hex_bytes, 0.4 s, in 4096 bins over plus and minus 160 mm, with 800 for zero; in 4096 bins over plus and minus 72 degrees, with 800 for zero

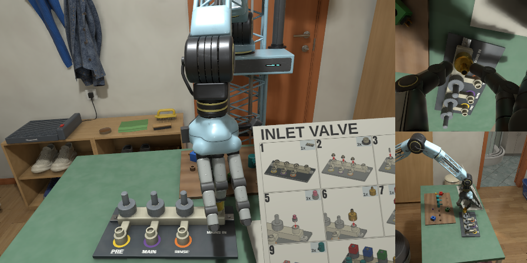R 20 357 481, 1 100 -1, 15 -1 -99, 29, tips 0 -27 176, 30 120 161, 0 25 178, -30 123 158. Base. Camera 458, -2 42 91, 100 6 0

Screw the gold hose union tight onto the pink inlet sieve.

7FF7FA8027FC80937FCF28008008008007FE8088008008008007E581E800800800
